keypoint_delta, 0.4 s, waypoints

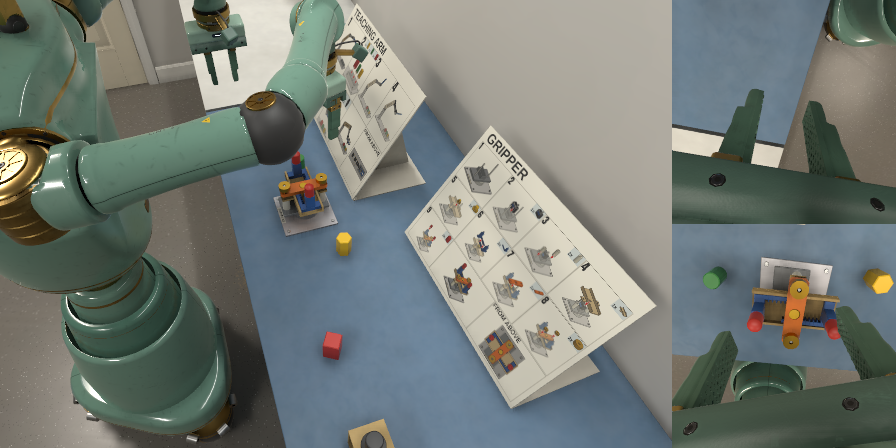R -32 610 776, 0 100 0, 61 0 -79, 80. L -238 588 900, 0 100 1, -95 0 -31, 33. Base. Camera 847, 0 77 64, 100 0 0

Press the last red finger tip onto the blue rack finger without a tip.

R505494499501499499501499498 L501500500499500499499501500 B500500500
